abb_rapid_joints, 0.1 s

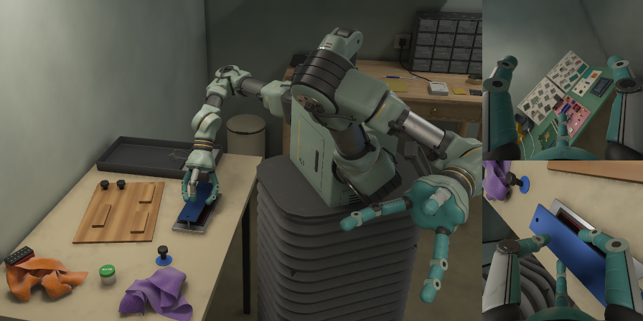R joints 78 75 -92 139 -122 55 -8, 376 -206 62, 30 51 -81, -40 -70 -59, 54, tips 0 -30 145, 34 17 146, -34 16 146. L joints 144 13 65 133 60 144 84, 245 600 480, 87 49 -7, 48 -87 -13, 142, tips 0 82 147, 71 -41 147, -71 -41 147. Torso joints 294. Base. Camera 601 1049 915, -25 -83 -49, -96 29 -2
T_ROB_R: MoveAbsJ [78.1,75.3,-92.2,139.4,-121.8,55.4,-8.2], vmax, fine, tool0;
T_ROB_R: g_MoveTo 53.8;
T_ROB_R: Set_thumb [0.0,-29.8,144.9];
T_ROB_R: Set_index [33.8,16.6,146.5];
T_ROB_R: Set_middle [-33.6,16.2,146.3];
T_ROB_L: MoveAbsJ [144.3,12.8,65.0,132.7,59.9,143.7,83.6], vmax, fine, tool0;
T_ROB_L: g_MoveTo 142.1;
T_ROB_L: Set_thumb [0.0,82.0,146.6];
T_ROB_L: Set_index [71.1,-41.1,146.5];
T_ROB_L: Set_middle [-71.1,-41.0,146.5];
Set_torso [294.2];
Set_base [0.0,0.0,0.0];

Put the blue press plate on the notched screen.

T_ROB_R: MoveAbsJ [77.8,75.1,-92.3,139.5,-122.4,55.3,-7.8], vmax, fine, tool0;
T_ROB_R: g_MoveTo 38.9;
T_ROB_R: Set_thumb [0.0,-29.5,144.8];
T_ROB_R: Set_index [23.8,13.5,144.3];
T_ROB_R: Set_middle [-23.2,13.5,144.5];
